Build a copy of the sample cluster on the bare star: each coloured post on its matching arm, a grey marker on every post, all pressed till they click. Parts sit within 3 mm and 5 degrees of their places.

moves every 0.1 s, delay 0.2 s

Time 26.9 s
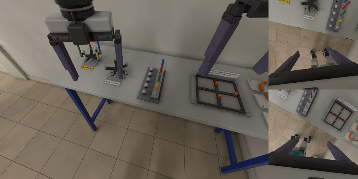C549 R559549308500600500600500504128e615489258 L472565322500600500600500505128e406499285

hold
B503500496
B509500484
B518499469
B527499455
R502501501 L502501502 B535499444
B539498436
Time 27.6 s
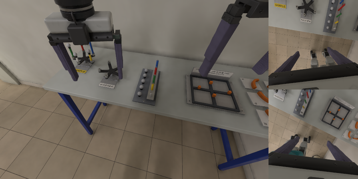C549 R559549308500600500600500504128e615489258 L472565322500600500600500505128e406499285

B541497432
B541497432
B539498435
B535498441
B529498451
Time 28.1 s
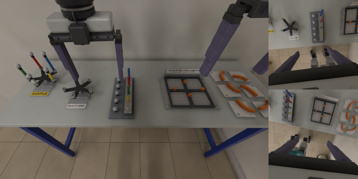C549 R559549308500600500600500504128e615489258 L472566322500600500600500505128e407499285

B521499464
B512500479
R499499499
R498499499 L498499498
hold
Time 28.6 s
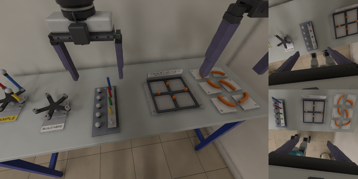C549 R559549308500600500600500504128e615489258 L472566322500600500600500505128e407499285

hold
hold
L500505499500499500460
L501512497500498500460
L502521496500498500460
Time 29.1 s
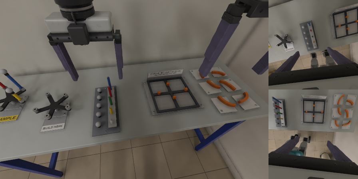C549 R559549308500600500600500504128e615489258 L472566322500600500600500505128e406499285

L502528494500499500460
L503535492500499500460
L503540492500498500460e500511506
L504541492500498500468
L504541491500498500500
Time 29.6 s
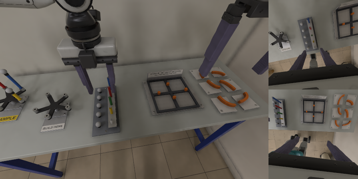C549 R559549308500600500600500504128e615489258 L473583318500600500600500509045e406504288

L504542491
L503541491500499499500
L503535492500498499500e503512506
L503529494500498500500
L502520495500498500500
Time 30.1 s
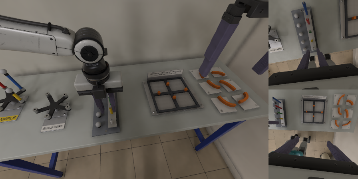C549 R559549308500600500600500504128e615489258 L475606313500600500599500512032e407513292

L501513497
hold
L500501500
hold
hold
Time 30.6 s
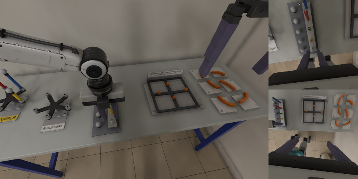C549 R559549308500600500600500504128e615489258 L476612312500600500599500514032e409516294

L500508500
L500517500500499500500
L500522500
L499522500
L500516500
L500509500
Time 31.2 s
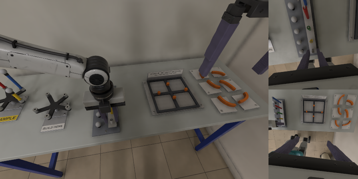C549 R559549308500600500600500504128e615489258 L476621312500600499599500515032e410521295

hold
L500501500
L500500500500500500468
hold
hold
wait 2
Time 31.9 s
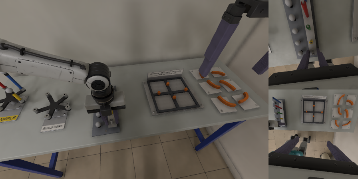C549 R559549308500600500600500504128e615489258 L476623312500600499599500515032e410522296

hold
hold
L500496500
L499490500
L495482500e493486494
